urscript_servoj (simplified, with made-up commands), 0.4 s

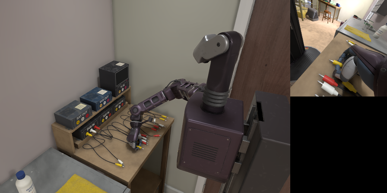R joints 54 59 -89 84 121 -58 -71, 366 -221 800, -34 5 -94, 15 99 0, 2, tips 15 28 89, 15 48 91, 6 36 57, -8 33 52, -17 33 47. Torso joints 705. Base. Camera 56 538 1619, 30 -80 -51, -93 -37 3
servoj([0.9366, 1.0221, -1.5498, 1.4632, 2.1156, -1.0180, -1.2460])
rq_move(250)
set_thumb([0.015, 0.028, 0.089])
set_index([0.015, 0.048, 0.091])
set_middle([0.006, 0.036, 0.057])
set_ring([-0.008, 0.033, 0.052])
set_little([-0.017, 0.033, 0.047])
set_torso([0.705])
set_base([0.000, 0.000, 0.0000])

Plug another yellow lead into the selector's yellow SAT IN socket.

servoj([1.0175, 1.1081, -1.5632, 1.5946, 2.0224, -0.9156, -0.8648])
rq_move(255)
set_thumb([0.016, 0.035, 0.088])
set_index([0.017, 0.041, 0.088])
set_middle([0.006, 0.036, 0.055])
set_ring([-0.008, 0.034, 0.048])
set_little([-0.018, 0.033, 0.044])
set_base([0.000, 0.000, -0.0001])
